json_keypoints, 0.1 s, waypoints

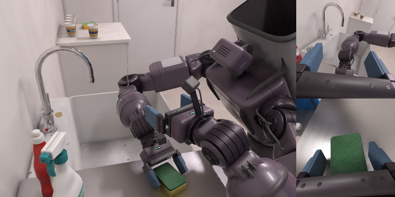R 557 219 925, -29 79 -53, 94 35 1, 94. L 582 242 1184, 33 -94 -7, -94 -33 0, 94. Camera 751 724 1501, -21 -84 -50, -97 24 1
{"right": {"points": [591.9, 123.9, 989.2, 503.5, 199.3, 924.7, 610.3, 239.1, 925.6]}, "left": {"points": [541.9, 354.7, 1192.6, 527.8, 222.9, 1184.2, 635.4, 260.7, 1184.4]}}

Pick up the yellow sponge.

{"right": {"points": [592.1, 123.5, 989.5, 522.5, 206.0, 925.2, 591.9, 231.8, 925.8]}, "left": {"points": [541.9, 354.6, 1192.7, 527.8, 222.8, 1184.2, 635.4, 260.6, 1184.4]}}
